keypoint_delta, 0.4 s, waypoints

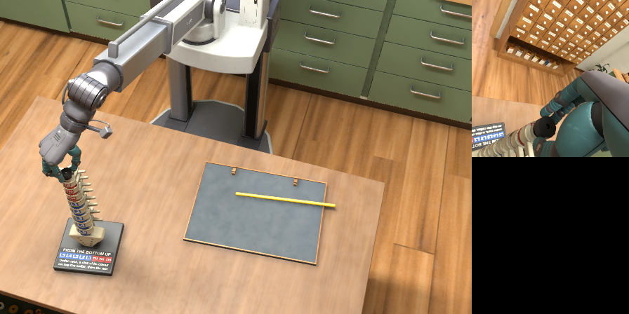R -389 1240 868, -1 100 1, -75 0 -66, 25, tips 15 26 123, 24 66 123, 6 66 124, -8 28 66, -17 31 56. Base. Camera 1615, 2 80 60, 100 -3 0

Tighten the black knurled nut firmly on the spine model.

R501500500463500517537501477t500499499i500503500m500505499r500500503l500500508 B501500500
